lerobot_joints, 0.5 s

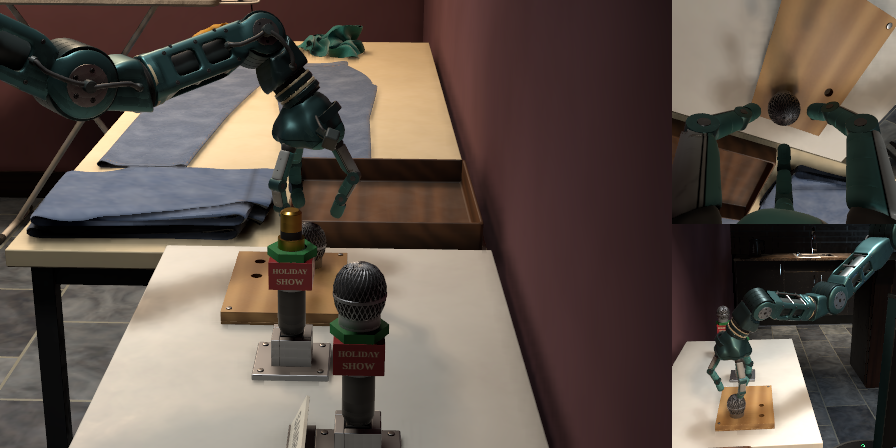R joints -14 52 50 -28 -74 -134, 679 93 106, 0 0 -100, -85 52 0, 63, tips 0 -40 152, 34 20 152, -34 20 152. Torso joints 662. Base. Camera 157 -1304 605, 35 87 -33, 93 -37 1
{"j1.pos": -13.5, "j2.pos": 52.2, "j3.pos": 50.3, "j4.pos": -28.2, "j5.pos": -74.0, "j6.pos": -134.3, "grip.pos": 42, "thumb_x.pos": 0.0, "thumb_y.pos": -39.7, "thumb_z.pos": 152.4, "index_x.pos": 34.3, "index_y.pos": 19.8, "index_z.pos": 152.3, "middle_x.pos": -34.3, "middle_y.pos": 19.8, "middle_z.pos": 152.5, "t1.pos": 661.6, "forward.pos": 0.0, "left.pos": 0.0, "turn_left.pos": 0.0}

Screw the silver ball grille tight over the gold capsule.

{"j1.pos": -13.5, "j2.pos": 52.2, "j3.pos": 41.4, "j4.pos": -29.7, "j5.pos": -66.1, "j6.pos": -129.7, "grip.pos": 43, "thumb_x.pos": 0.0, "thumb_y.pos": -39.8, "thumb_z.pos": 152.4, "index_x.pos": 33.8, "index_y.pos": 19.3, "index_z.pos": 152.2, "middle_x.pos": -33.7, "middle_y.pos": 19.7, "middle_z.pos": 152.4, "t1.pos": 661.6, "forward.pos": 0.0, "left.pos": 0.0, "turn_left.pos": 0.0}
